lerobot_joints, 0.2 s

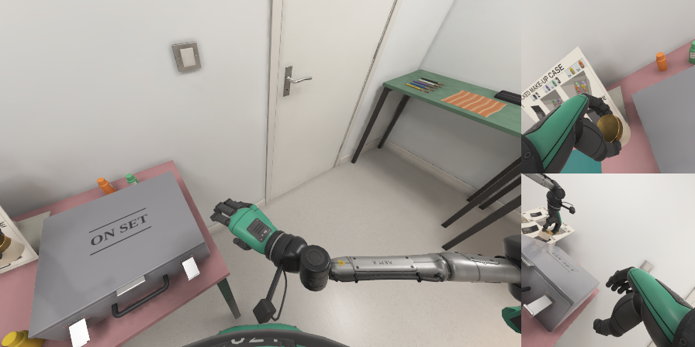R joints 45 49 -92 130 -39 -36 86, 333 64 176, 44 50 -75, 48 57 66, 64, tips 15 7 124, 21 87 125, 4 87 125, -12 88 122, -27 89 109. L joints -19 35 45 107 31 -74 19, 328 612 157, 2 0 -100, -74 -68 -1, 48, tips 15 -15 124, 24 -78 125, 6 -80 125, -10 -43 56, -22 -42 51. Torso joints 351. Base. Head -3 44. Camera 95 -4 610, 69 -4 -72, -5 -100 0
{"right_j1.pos": 44.6, "right_j2.pos": 49.1, "right_j3.pos": -92.0, "right_j4.pos": 130.5, "right_j5.pos": -38.7, "right_j6.pos": -35.7, "right_j7.pos": 85.9, "right_grip.pos": 67, "right_thumb_x.pos": 15.0, "right_thumb_y.pos": 7.4, "right_thumb_z.pos": 124.4, "right_index_x.pos": 20.8, "right_index_y.pos": 86.7, "right_index_z.pos": 125.3, "right_middle_x.pos": 4.1, "right_middle_y.pos": 86.8, "right_middle_z.pos": 125.3, "right_ring_x.pos": -12.4, "right_ring_y.pos": 87.8, "right_ring_z.pos": 121.7, "right_little_x.pos": -27.5, "right_little_y.pos": 89.2, "right_little_z.pos": 109.2, "left_j1.pos": -19.2, "left_j2.pos": 35.5, "left_j3.pos": 44.8, "left_j4.pos": 107.4, "left_j5.pos": 31.3, "left_j6.pos": -74.3, "left_j7.pos": 18.7, "left_grip.pos": 51, "left_thumb_x.pos": 15.5, "left_thumb_y.pos": -15.2, "left_thumb_z.pos": 124.4, "left_index_x.pos": 23.7, "left_index_y.pos": -77.8, "left_index_z.pos": 125.4, "left_middle_x.pos": 6.3, "left_middle_y.pos": -79.5, "left_middle_z.pos": 125.3, "left_ring_x.pos": -10.0, "left_ring_y.pos": -43.0, "left_ring_z.pos": 55.8, "left_little_x.pos": -22.0, "left_little_y.pos": -41.8, "left_little_z.pos": 50.6, "t1.pos": 351.4, "forward.pos": 0.0, "left.pos": 0.0, "turn_left.pos": 0.0, "pan.pos": -3.0, "tilt.pos": 44.1}

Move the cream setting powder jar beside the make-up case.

{"right_j1.pos": 44.6, "right_j2.pos": 49.1, "right_j3.pos": -92.1, "right_j4.pos": 130.5, "right_j5.pos": -38.7, "right_j6.pos": -35.8, "right_j7.pos": 85.9, "right_grip.pos": 67, "right_thumb_x.pos": 15.1, "right_thumb_y.pos": 6.7, "right_thumb_z.pos": 124.4, "right_index_x.pos": 20.8, "right_index_y.pos": 86.9, "right_index_z.pos": 125.3, "right_middle_x.pos": 4.1, "right_middle_y.pos": 87.2, "right_middle_z.pos": 125.3, "right_ring_x.pos": -12.5, "right_ring_y.pos": 87.7, "right_ring_z.pos": 121.7, "right_little_x.pos": -28.0, "right_little_y.pos": 89.8, "right_little_z.pos": 109.5, "left_j1.pos": -19.9, "left_j2.pos": 32.8, "left_j3.pos": 42.9, "left_j4.pos": 104.5, "left_j5.pos": 29.5, "left_j6.pos": -69.2, "left_j7.pos": 17.5, "left_grip.pos": 35, "left_thumb_x.pos": 16.4, "left_thumb_y.pos": -33.0, "left_thumb_z.pos": 121.4, "left_index_x.pos": 22.6, "left_index_y.pos": -68.5, "left_index_z.pos": 123.7, "left_middle_x.pos": 6.3, "left_middle_y.pos": -69.9, "left_middle_z.pos": 123.4, "left_ring_x.pos": -10.2, "left_ring_y.pos": -43.3, "left_ring_z.pos": 55.7, "left_little_x.pos": -21.3, "left_little_y.pos": -41.0, "left_little_z.pos": 51.2, "t1.pos": 351.4, "forward.pos": 0.0, "left.pos": 0.1, "turn_left.pos": 0.0, "pan.pos": -3.0, "tilt.pos": 44.0}
